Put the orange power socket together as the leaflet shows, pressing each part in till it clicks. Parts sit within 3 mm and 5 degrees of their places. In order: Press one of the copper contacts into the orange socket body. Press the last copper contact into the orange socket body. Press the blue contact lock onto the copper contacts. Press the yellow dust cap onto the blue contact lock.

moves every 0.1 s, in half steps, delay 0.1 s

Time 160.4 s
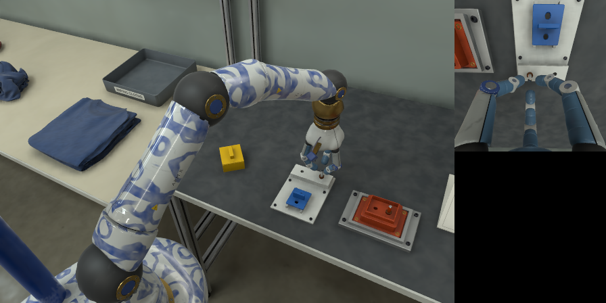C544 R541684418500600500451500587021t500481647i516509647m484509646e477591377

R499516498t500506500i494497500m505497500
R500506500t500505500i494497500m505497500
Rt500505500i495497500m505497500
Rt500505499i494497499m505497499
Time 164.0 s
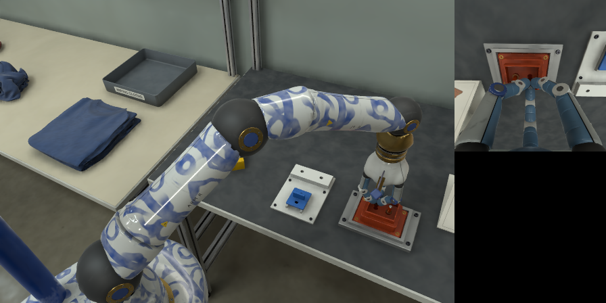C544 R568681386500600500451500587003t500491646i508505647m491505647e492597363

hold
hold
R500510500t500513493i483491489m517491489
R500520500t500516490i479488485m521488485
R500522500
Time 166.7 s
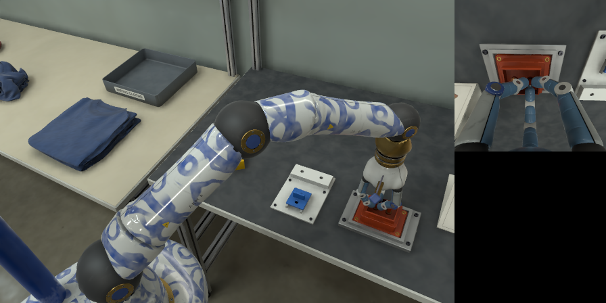C544 R568684386500600500451500587008t500488646i511505646m489506645e493598363

R499484498t500494501i505504501m495503501
R496468499i505503501
R479452506498498501500
R460444513498492501500
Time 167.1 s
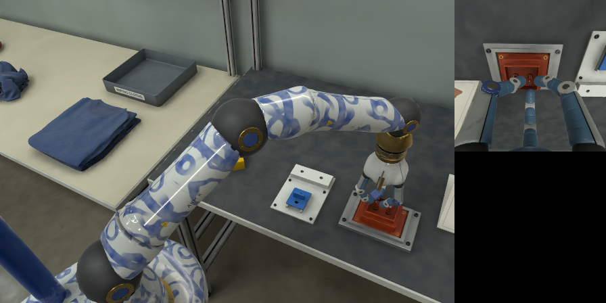C544 R567680386500600500450500587019t500482646i515508647m485508646e492596363

R438456522500484500500i501501500m499501500
R418476528500476500500
R409490530501472502500e437446506
R407496533499470502500e440454503
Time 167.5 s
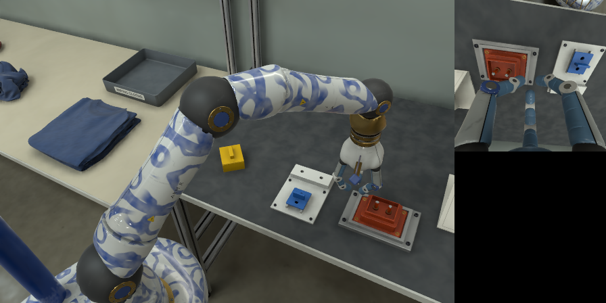C544 R552672391501600500439500579021t500482646i516509647m484509647e481584362

R409498532499470502500e445460497
R413504529499472502500
R426526525501472502500
R445544520500472500500
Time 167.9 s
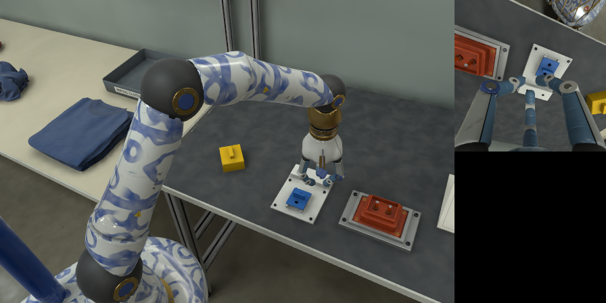C544 R532673398500600500423500563021t500482646i516509647m483509647e469575362

R470544511498478501500
R488532503499486502500
R498516501501492502500
hold
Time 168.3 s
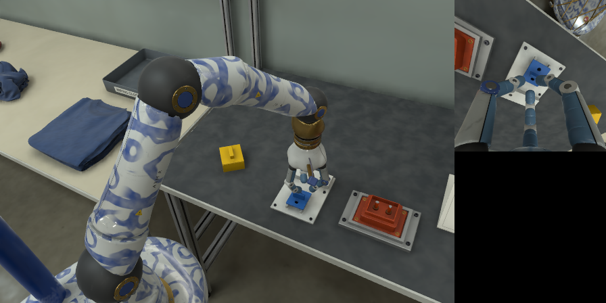C544 R526681400500600500414500551021t500482646i516510647m483509647e468575363

R500500500
hold
R500502500
R500512500
R500524500
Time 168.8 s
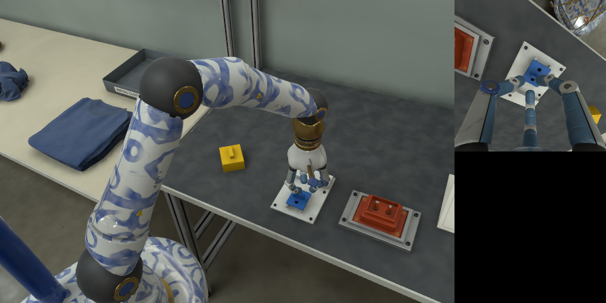C544 R527681400500600500414500551021t500482646i516510647m483509647e468575363

R500532500
R500532500t500503500i497499500m502499500
R500528500t500505500i496497500m504498500
R500522500i496497500m504498500
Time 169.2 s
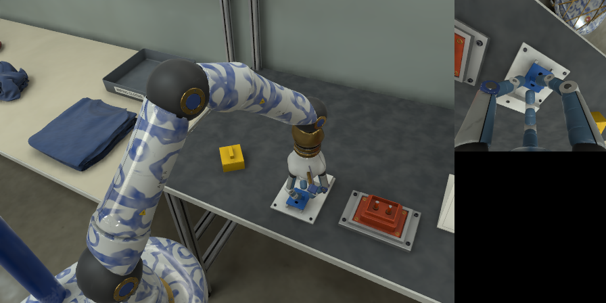C544 R527688400500600500414500551021t500482646i516509647m484509647e470578365

R500512500t500505500i495497500m504498500
Rt500505500i495497500m504497500
Rt500505500i495498500m504497500
Rt500505500i495497500m505497500
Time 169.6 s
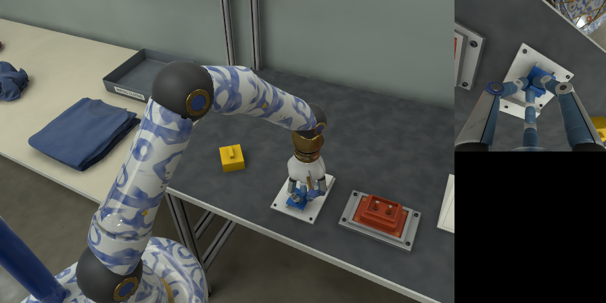C544 R527691400500600500414500551009t500488647i511506647m488507647e471579366

Rt500505500i497498500m505498500
Rt500501500i497499499m503499499
Rt500504498i493496496m507497496
Rt500507496i489494493m511494493
Rt500508495i487493492m512493492
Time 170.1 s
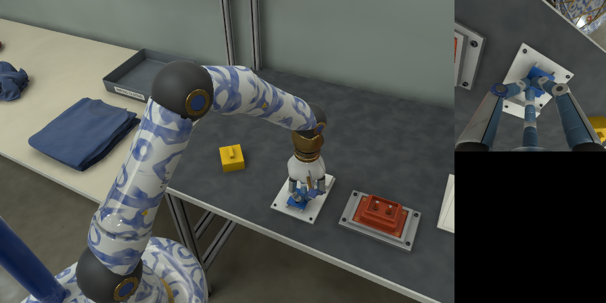C544 R527691400500600500414500551003t500492647i509504647m490505647e471579366

hold
R500498500m511494493
R500486500500504500500i488495493
R500470500500508500500m511495494
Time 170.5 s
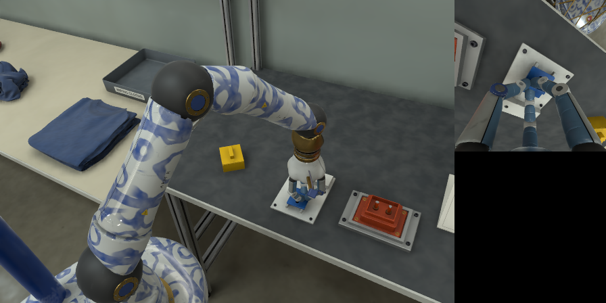C544 R527690400500600500414500551001t500492646i508504647m491504646e471579366

R502460499500518500500
R503458497500528500500
R510458493500532500500
R518460491500534500500
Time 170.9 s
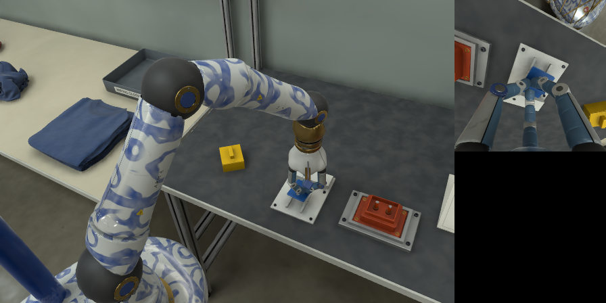C544 R527682400500600500424500564001t500493646i508504647m491504647e468576364

R524466489500536500500
R528470488500536500500
R533476484500536500500
R537482483500534500500e510510507
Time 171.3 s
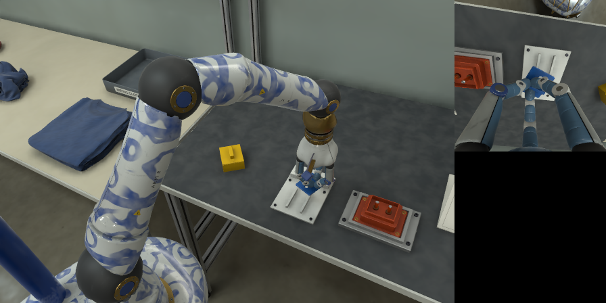C544 R533674397500600500444500583001t500493646i508504647m491504647e468575363

R541486482500534500500e513514509
R539490483500536500500
R540494480500536500500
R540496480500536500500
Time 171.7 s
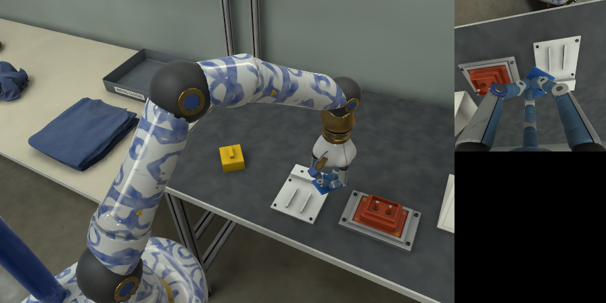C544 R541672393500600500468500595001t500493646i508504647m491504647e471578365

R540498480500536500500
R541498482502534499500
R541500482502534499500
R541500482499536498500
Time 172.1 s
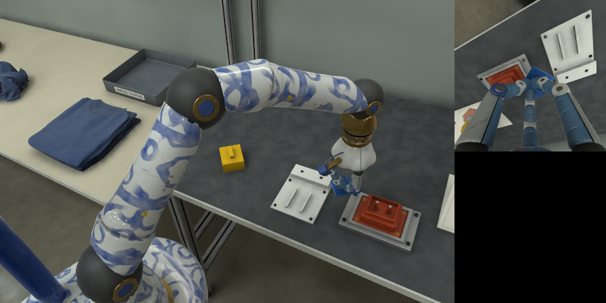C544 R551671389499600500495500600001t500493646i508504647m491504647e476582365

R540500480499536498500
R540500480500536500500
R541500482500534500500
R541500482501534498500
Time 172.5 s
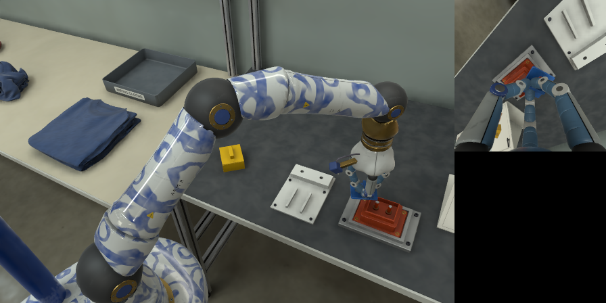C544 R560671385499600500522500597001t500493646i508504647m491504647e482588366

R539502483501536498500
R536508481500534500500
R526518488500526500500
R513522494500516500500
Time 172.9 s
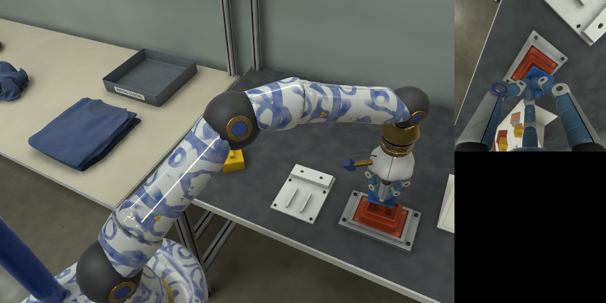C544 R568673381499600500547501588001t500493646i508504647m491504647e489594365

R506514498501508498500
hold
hold
R500498500500500500500
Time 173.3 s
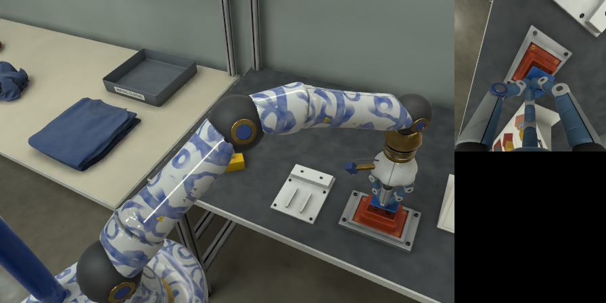C544 R569676381500600500552500586001t500493646i508504647m491504647e491596365

hold
hold
R498508501
R497516503
R497520503
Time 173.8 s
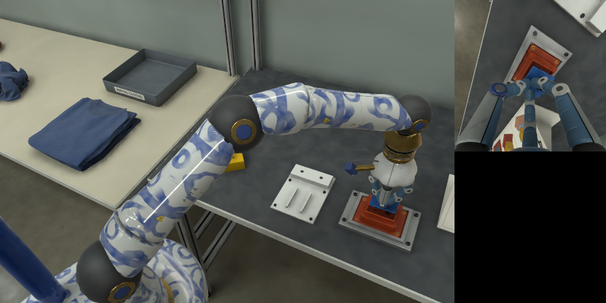C544 R569677381500600500552500586001t500493646i508504647m491504647e491596365

R498520501
R500518500
R500514500
R500508500
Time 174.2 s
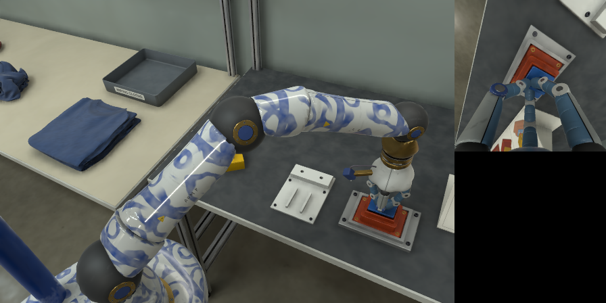C544 R569681381500600500552500586001t500493646i508504647m491504647e491597366

hold
hold
hold
R500502500t500504498i494497497m506498497
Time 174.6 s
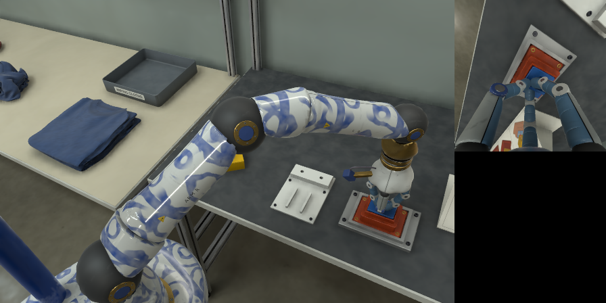C544 R569682381500600500552500586001t500493646i508504647m491504647e491598366

Rt500499500i499500500m501500500
R500502500i501501500m499500500
R498500501t500498500i502501500m499501500
R498492501t500498500i502502500m498501500
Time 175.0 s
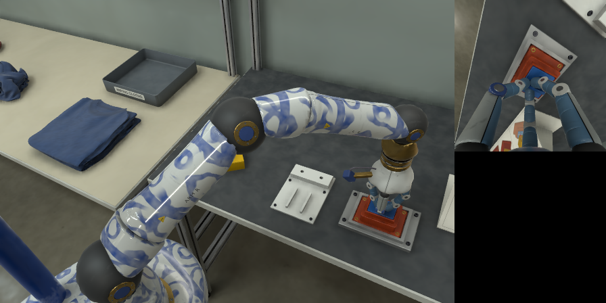C544 R569682381500600500552500586004t500491646i508504647m489505647e491598366

R501482502t500497500i503502500m498502500e495498505
R503478503t500497500i504503500m497502500
R504482505t500503501i497499500m504499500
R509488510t500505500i495498500m505498500
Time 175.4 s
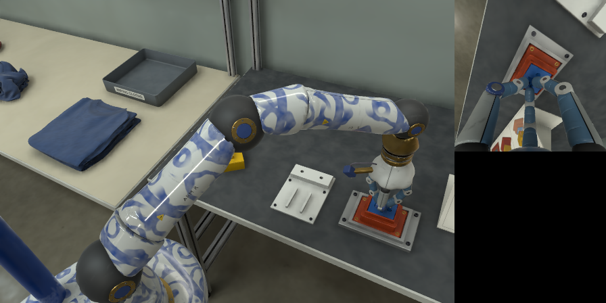C544 R569679382500600500552500586010t500488646i511506647m487506647e491598367

R510494514i495498500
R510502512t500505499i495497499m506497499
R506504507t500501500i498499499m502499499
R502508501t500509496i488493493m512493493
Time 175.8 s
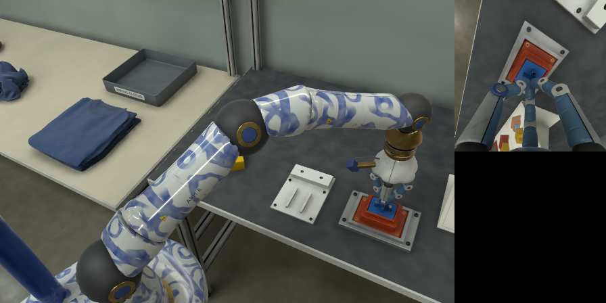C544 R571678384500600500552500586000t500493647i507505647m492504647e492600367

R500514500t500504498i494496497m506497497
R498516501t500504498
R498516501
R501522502t500514492i482488487m519489487
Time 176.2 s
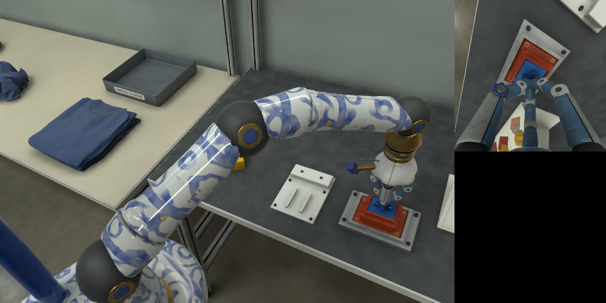C544 R571680384500600500552500586000t500494646i506505647m493504647e493601367

R501526502t500525482i470481472m531482471
R500526500t500531476i464478462m537478461
hold
Rt500529478i466478464m537479462
hold
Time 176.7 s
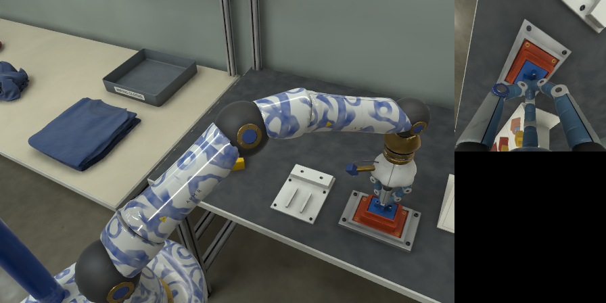C544 R571680384501600500552499586000t500496645i504505645m493504646e493601367

R501522504t500528479i467478465m536479463
R501510504t500520486i475483477m528484475
R501500504t500502497i494494494m509495492
R501498502t500489501i509503501m494504499
Rt500488501i511504501m492505500
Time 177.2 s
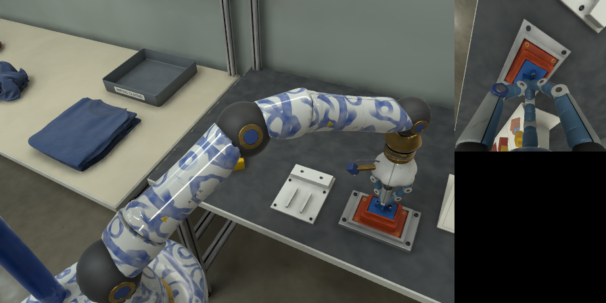C544 R571680384500600500552500586000t500494645i505504645m493503646e493601367

hold
R500498500m495503502
Rt500499501
hold
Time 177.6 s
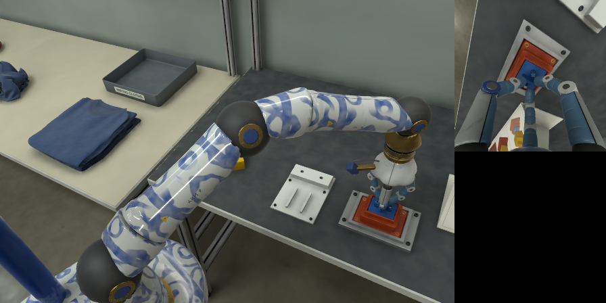C544 R571680384500600500552500586017t500483646i515508646m485508646e493601367

R500496500
R500480500
R495464504t500497500i502502500m498502500
R470456519500502500500t500492500i507504500m493505500
R442456537500504500500t500486500i511507501m488507500
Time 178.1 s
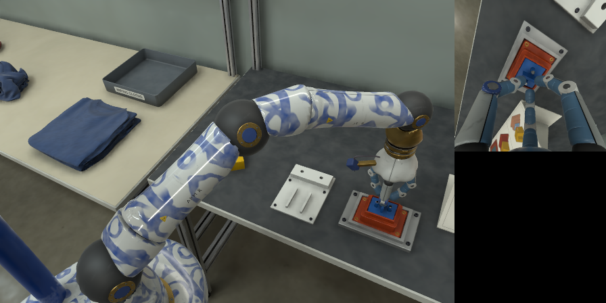C544 R571676385500600500552500586018t500483647i515508646m485508647e492599367

R423468549500506500500t500483500i515509501m485509500
R414484556501508502500t500482500i516509500m484509500
R411494559499510502500t500482500i517510500m483510500e431462528
R411498559498510501500t500485500i514508500m486508500e433468528
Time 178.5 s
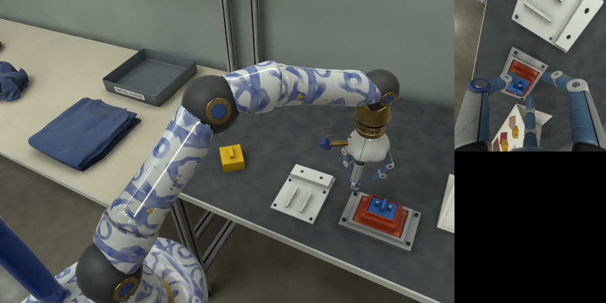C544 R555669395501600501555499583052t500465647i529517647m471517647e479588371

R411500559501510502500e437472520
R412500556501510502500
R413500558501508502500
R411500559501510502500
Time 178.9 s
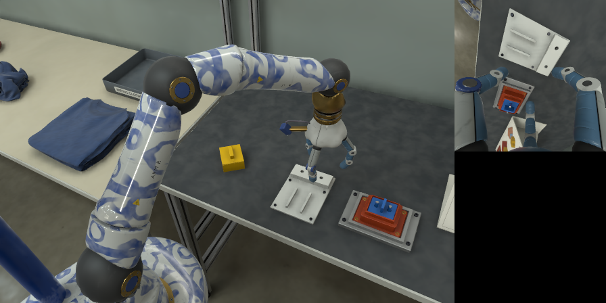C544 R536669407501600500562499579082t500450647i542525647m458525647e464581375

R411500559501510502500
R411500559501510502500
R412500556500510500500
R410498557500508500500
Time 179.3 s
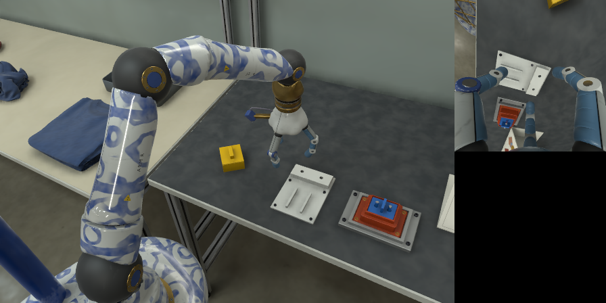C544 R516669420500600500568499574083t500450647i543525647m457525647e453577377

R411498559501508502500
R411500559501510502500e455504517
R411504559501510502500
R414510556501510502500
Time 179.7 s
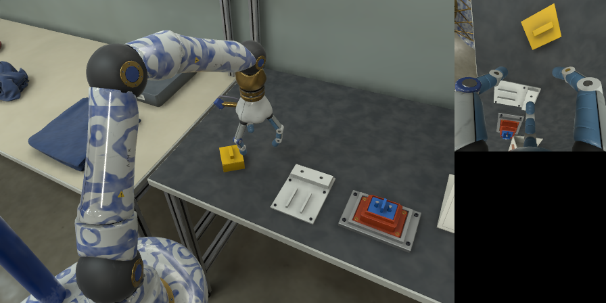C544 R496669433501600500573499569083t500450647i543525647m457525647e442576379

R428534546501508502500
R446556536500508500500
R469554521500508500500
R488540508
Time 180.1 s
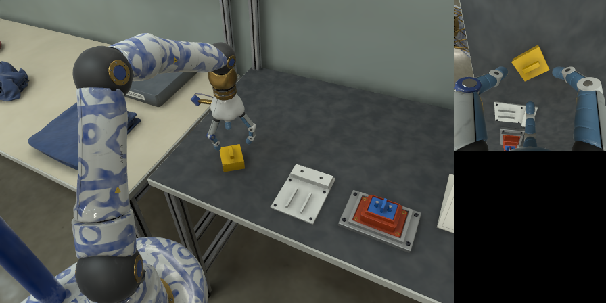C544 R480676443500600500577500563083t500450647i543525647m457525647e435579384

R498520501
hold
hold
hold
R502500499500502500500
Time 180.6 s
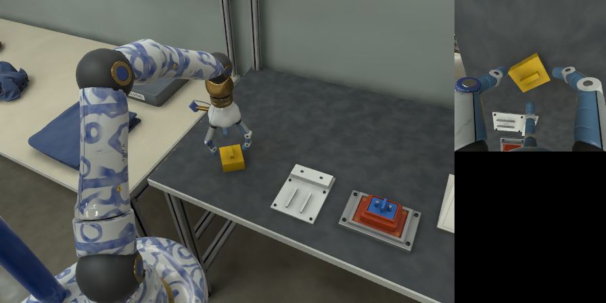C544 R479681445500600500579500562083t500450647i543525647m457525647e435581387

R503508497
R505524496
R505536496
R503542497
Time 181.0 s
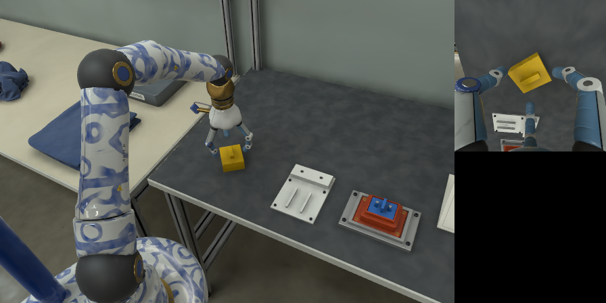C544 R479684444500600500579500561083t500450647i543525647m457525647e435582387

R501540498500498500500t500505500i496498500m504497500
R500534500
R500522500t500505500i496498500
R500510500t500505500i496497500m505498500
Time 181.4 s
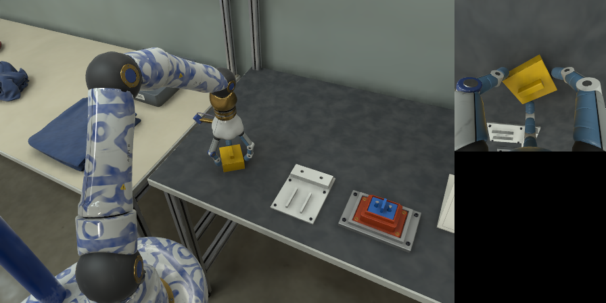C544 R480692444500600499579500562077t500453647i541524647m459523647e437586390

R500502500t500505500i495497500m505498500
Rt500500499m500500499
Rt500505499i494496499m506496499
Rt500514497i483490495m517489496
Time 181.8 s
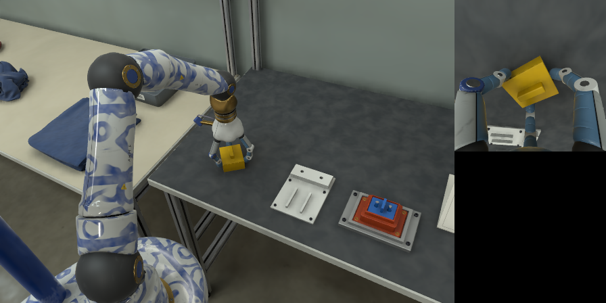C544 R480694444500600499579500562073t500456647i538522647m461523647e437586391

Rt500523494i474485491m528484491
Rt500524494i473485490m529483490
hold
Rm527482490
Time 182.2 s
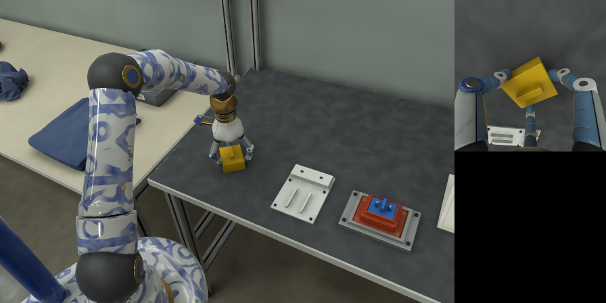C544 R480694444500600500579500562067t500458646i535520646m463522646e437586391

Rt500522494
R500488500
R500470500500498500500
R507444494500494500500e494478481
R517418487500488500500e498468470
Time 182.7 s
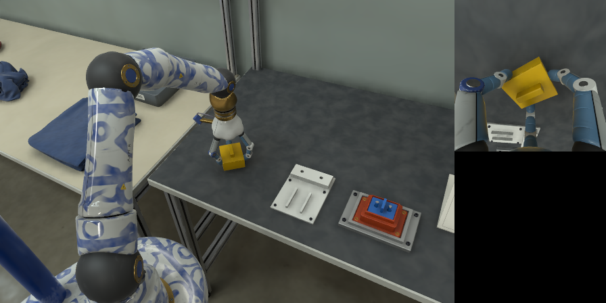C544 R480691444500600500578500562067t500458646i535521646m463522646e437585390

R535412476500482500500
R557426461500478500500m527481490
R576450451498478501500
R584472445498478501500
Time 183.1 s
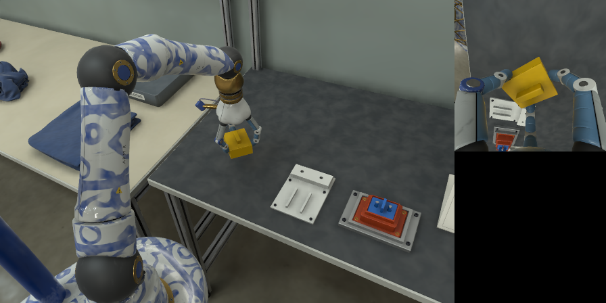C544 R487674439500600501570499572067t500458646i535521646m463522646e439577382

R587488442498478501500
R589496441499478498500
R591500441499478498500
R591500441500478500500e546510493
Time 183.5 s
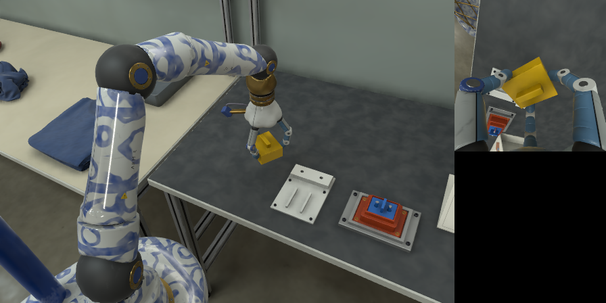C544 R506670426500600500556500583067t500458646i535521646m463522646e449576377

R591500441500478500500
R589500439498478499500m527480489
R589498441499480498500
R589498441499480498500
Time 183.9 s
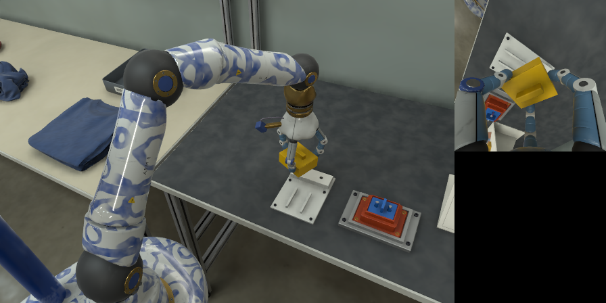C544 R526670413499600500541500591067t500458646i535521646m463522646e460579375

R589500441499478498500
R591500441499478498500
R589500441500478500500
R589500439500478500500
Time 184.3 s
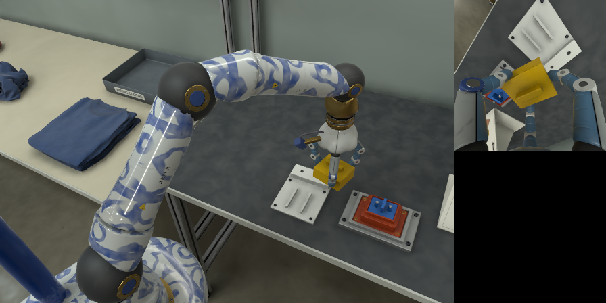C544 R546670400500600500526500597067t500458646i534521646m463521646e474584371

R585500442499478498500
R584502445499478498500
R566510456499482498500
R537522475499486498500
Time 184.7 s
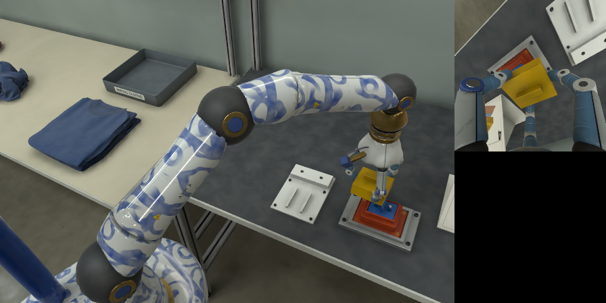C544 R566670388499600500509500600067t500458646i534521646m463521646e489594365

R512522492
R504510499501498498500
hold
hold
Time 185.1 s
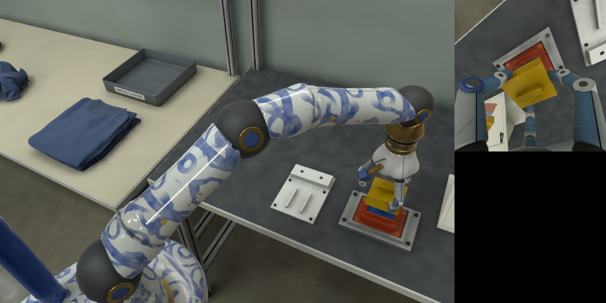C544 R571674384500600500502500600067t500458646i534521646m463521646e493598364

hold
hold
R498512499i476485491m527480489
R498526499e499506511
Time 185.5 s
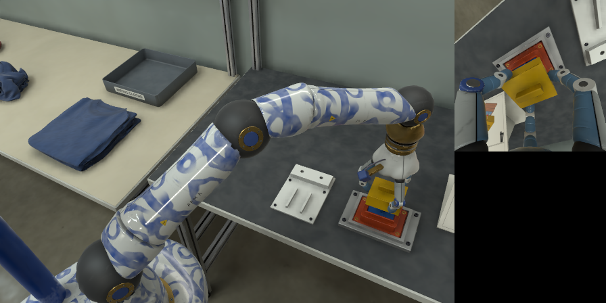C544 R571674384500600500502500600067t500458646i534521646m463521646e493598364

R498530499
R498528501
R498524501500498500500
R500518500
